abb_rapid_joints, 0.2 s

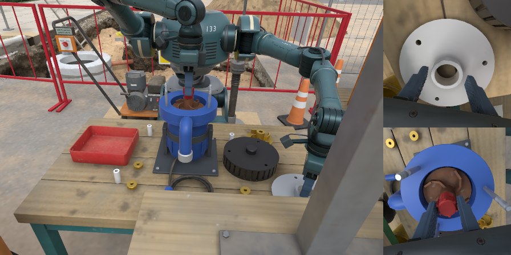R joints 128 11 -112 88 -52 80 156, 434 -5 971, 0 0 -100, -100 0 0, 32. L joints 88 36 -101 51 -84 80 -101, 604 338 768, 0 0 -100, -90 44 0, 62. Torso joints 263. Base. Camera 1110 24 1260, -85 -2 -53, -4 100 3
T_ROB_R: MoveAbsJ [127.7,11.1,-112.4,88.3,-52.4,79.9,156.5], vmax, fine, tool0;
T_ROB_R: g_MoveTo 32.5;
T_ROB_L: MoveAbsJ [88.2,36.1,-100.7,51.5,-83.6,79.7,-100.9], vmax, fine, tool0;
T_ROB_L: g_MoveTo 62.1;
Set_torso [263.1];
Set_base [0.0,0.0,0.0];

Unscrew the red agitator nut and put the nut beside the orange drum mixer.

T_ROB_R: MoveAbsJ [127.6,11.1,-112.5,88.4,-52.5,79.8,156.5], vmax, fine, tool0;
T_ROB_R: g_MoveTo 1.5;
T_ROB_L: MoveAbsJ [92.9,43.8,-102.1,67.8,-84.1,81.2,-85.6], vmax, fine, tool0;
T_ROB_L: g_MoveTo 47.7;
Set_base [-0.1,0.0,0.0];
